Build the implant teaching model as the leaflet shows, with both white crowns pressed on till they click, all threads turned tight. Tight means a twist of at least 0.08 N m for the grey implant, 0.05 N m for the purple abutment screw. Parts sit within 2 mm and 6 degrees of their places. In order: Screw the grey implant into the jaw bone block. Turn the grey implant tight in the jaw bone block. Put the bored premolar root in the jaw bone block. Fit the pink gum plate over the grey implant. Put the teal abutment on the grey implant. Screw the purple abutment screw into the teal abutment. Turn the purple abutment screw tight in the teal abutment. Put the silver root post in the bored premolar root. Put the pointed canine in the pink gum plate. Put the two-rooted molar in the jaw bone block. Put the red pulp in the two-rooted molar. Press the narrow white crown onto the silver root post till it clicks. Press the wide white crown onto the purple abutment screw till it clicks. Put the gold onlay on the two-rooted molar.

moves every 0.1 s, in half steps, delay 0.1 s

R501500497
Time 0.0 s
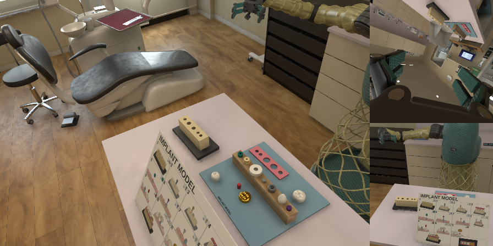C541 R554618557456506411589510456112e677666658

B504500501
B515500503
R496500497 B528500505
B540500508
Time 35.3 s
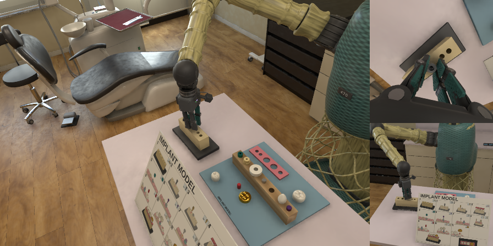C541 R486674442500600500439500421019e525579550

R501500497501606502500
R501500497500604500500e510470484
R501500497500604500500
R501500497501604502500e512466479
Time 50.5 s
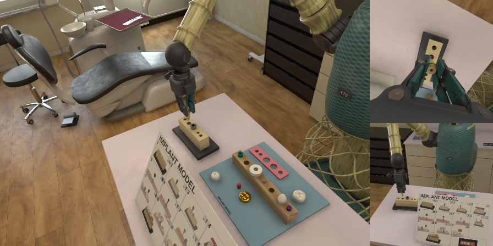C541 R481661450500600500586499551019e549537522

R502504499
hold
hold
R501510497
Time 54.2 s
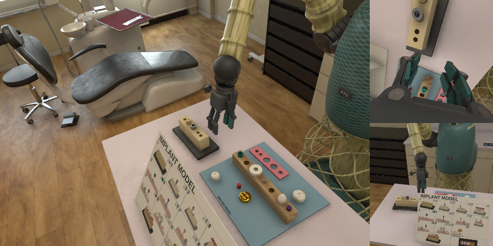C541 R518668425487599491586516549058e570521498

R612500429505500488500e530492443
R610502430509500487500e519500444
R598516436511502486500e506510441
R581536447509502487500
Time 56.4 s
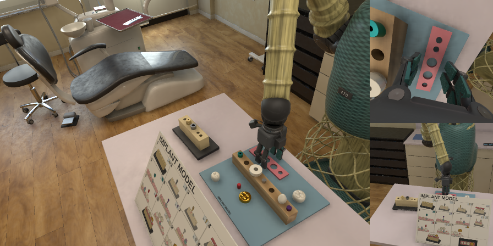C541 R552690404500600500587500549058e570531465

R502510499
hold
hold
R500500500500500500477
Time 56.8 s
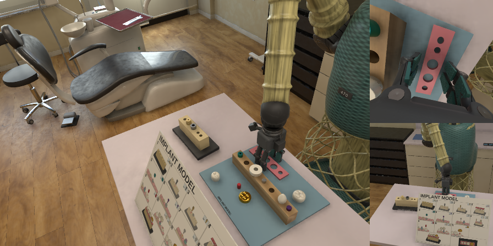C541 R552692404500600500587500549058e570532464

R500500500
hold
hold
hold
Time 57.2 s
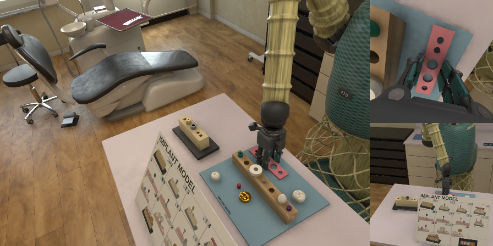C541 R552692404500600500587500549041e570532464

hold
R500482500500500500490
R498462501500498500500
R494438505500490500500e502474555
R483426511500476500500e492476578
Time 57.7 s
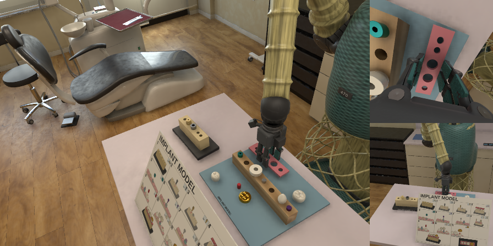C541 R551684404500600500586500552041e571528471

R465442520500454500500e464494589
R450466529500434500500e438516591
R441482534500424500500e425530593
R439488535500420500500
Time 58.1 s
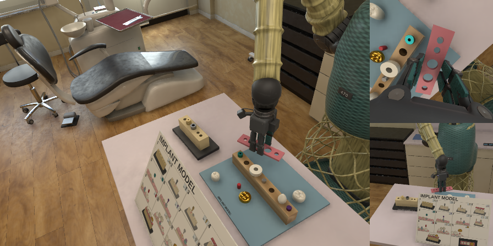C541 R541675410500600500554500584041e559530491

R441490534500418500500
R441490534500418500500e436550587
R441490534500420500500e439554588
R439488535500420500500e447554582
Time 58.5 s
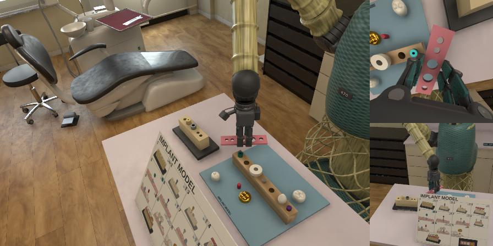C541 R528672418500600500494500600041e545540511

R441488534500418500500e456552578
R441488534500418500500e462552572
R441490534500418500500e465552569
R439490535501418502500e469552564
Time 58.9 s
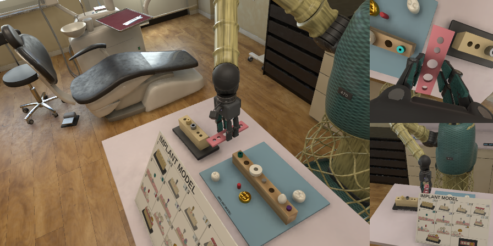C541 R514670426501600500436501577041e536552528

R442490536501418502500e476550559
R441488534500420500500e480546554
R441488534500420500500e482544549
R441488534500418500500e485544546
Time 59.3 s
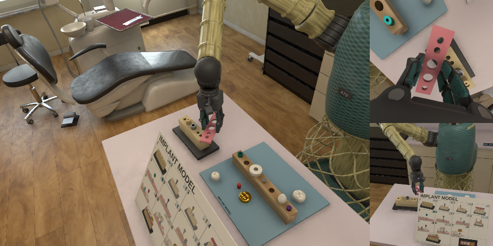C541 R501667434501600500403501525041e531563541

R441490534500418500500e487542542
R443490533500420500500e488540539
R448490530498428501500e491534531
R457496526501442502500e494526523
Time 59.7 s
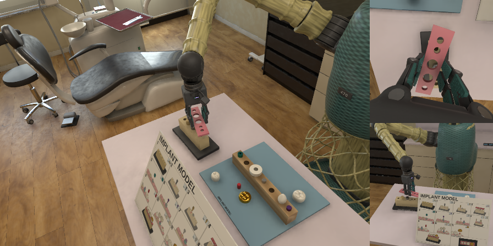C541 R488665441501600500406501465041e528572550

R476508514501464502500
R489520505500482500500
hold
R500504500
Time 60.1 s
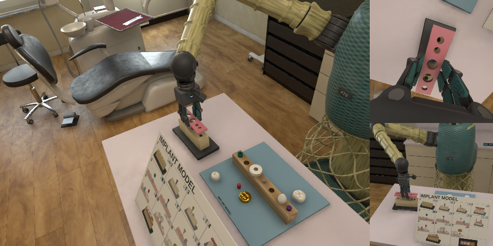C541 R484668444501600500414501449041e527576551

hold
hold
hold
hold
R502508499
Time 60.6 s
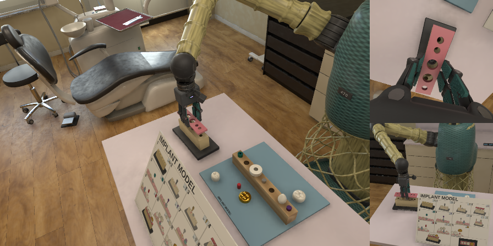C541 R484668444501600500414500449041e527576551

R504518498
R502524499
R502520499
R502510499
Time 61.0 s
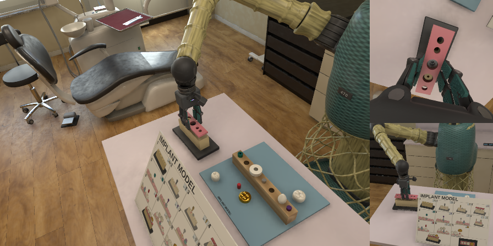C541 R485672444501600500414501449041e526577550

hold
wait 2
R500506500
R500514500
hold
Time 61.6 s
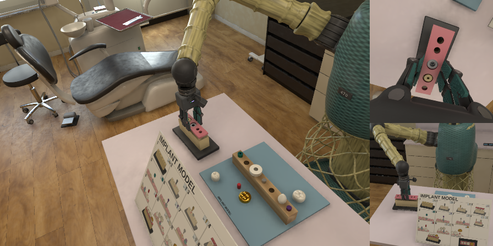C541 R485674444500600500414500449041e526577550

R502506499500500500500
hold
R500506500
hold
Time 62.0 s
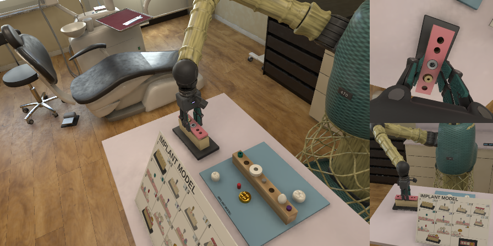C541 R485674444499600500414500449041e526577550

R500504500
R500502500
R500502500499496498500
R500502500499492498500e496510506
R500502500500494500500e496510506
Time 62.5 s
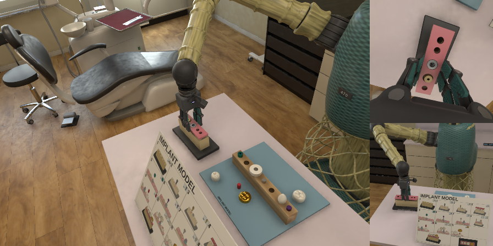C541 R485674444500600500415500448041e525578550

hold
R501498497500504500500
R501498497500508500500
R502498499500508500500
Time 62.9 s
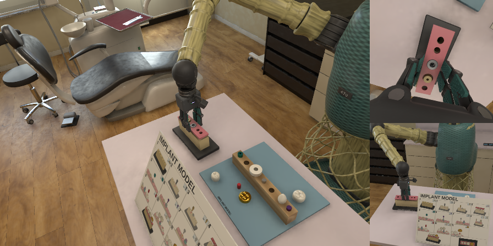C541 R485674443500600500415500448041e525578550

R502498499500508500500
R500498500500506500500
hold
R501500502500496500500
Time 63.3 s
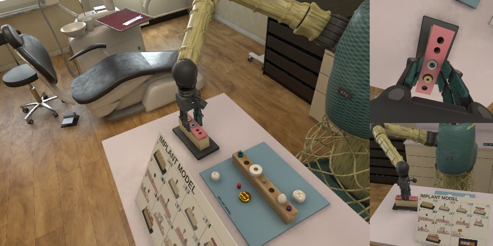C541 R485674443500600500412500452041e525578550

R501500502500492500500
R500500500
R499502498
hold
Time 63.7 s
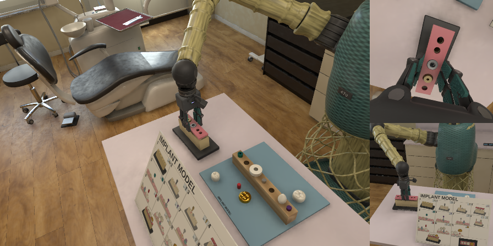C541 R485674444500600500414500449041e525578550

R502500499
hold
hold
R500506500
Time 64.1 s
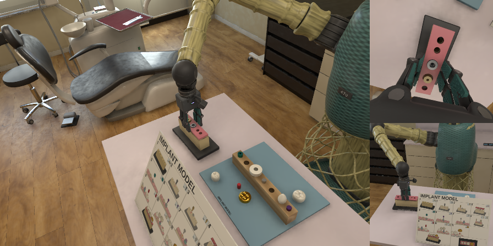C541 R485675444500600500414500449041e525578550

R500512500
R500510500
hold
hold
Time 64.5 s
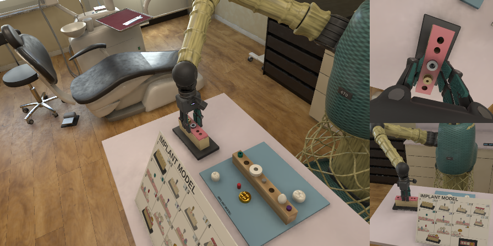C541 R485676444500600500414500449041e525579550

R500502500
R500500500500500500510
hold
R502498499
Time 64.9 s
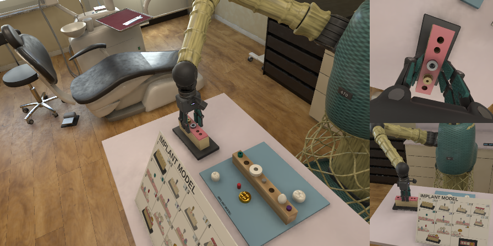C541 R484676444500600500414500449051e525579550

hold
R502496499
R500486500
R500476500
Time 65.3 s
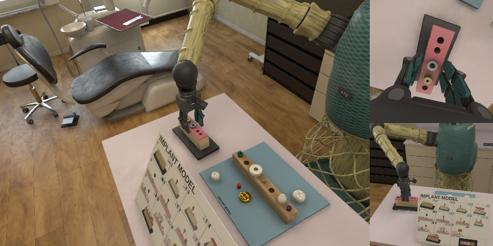C541 R485675444500600500414500449052e525578550

R502470499e504494504
R502472499
R499484498
hold
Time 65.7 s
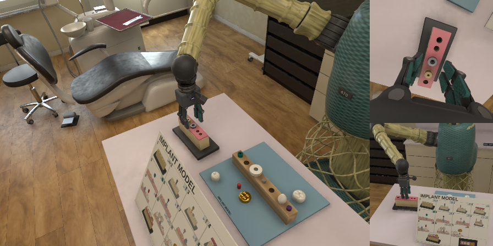C541 R485669444500600500414500449052e526576551

hold
hold
R508500494498500505481
R518500482494500514500
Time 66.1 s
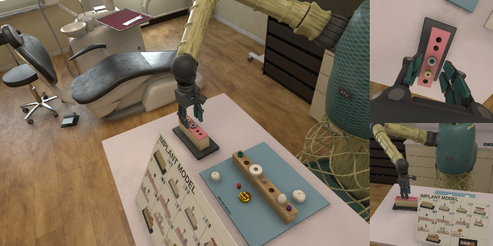C541 R485670443499600499414498449047e527576551

R532500466485502528500
R548498449478502536500e518474509
R567498433474502537500e514472493
R579500421474504533500e507468470
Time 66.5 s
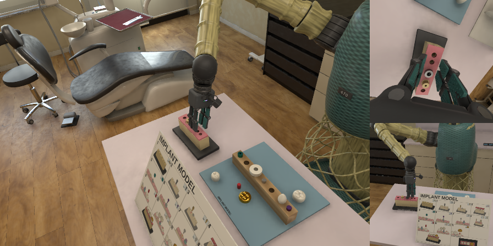C541 R495670433475596485417471453033e530570551

R587500414483504515500e498470441
R590500415496502496500e490478420
R587504419510502475500e484488401
R582504426523504462500e481500389
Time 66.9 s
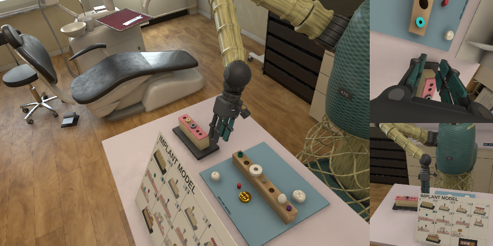C541 R514670415475595482415470456033e528565534

R568506439527502460500e481512398
R553506454523502466500e482520418
R531514473513500478500
R514522488505500488500
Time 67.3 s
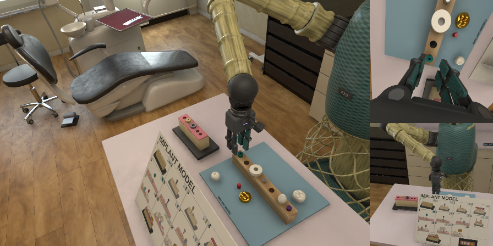C541 R526672404498600499411498455033e525568516

R505514497
R502504499502500499500
hold
hold
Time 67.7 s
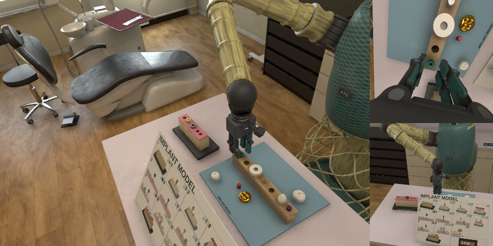C541 R526674404500600500411500455033e524569514

R500510500
R503520501
R503524501
R500522500
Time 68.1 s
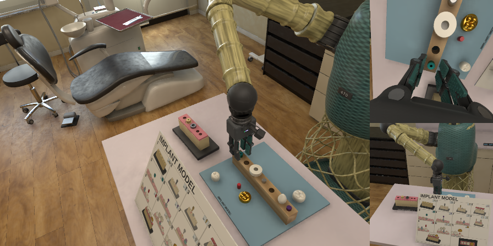C541 R527678404500600500411500455033e523570514

R500512500
hold
hold
R500500500500500500476
R500500500
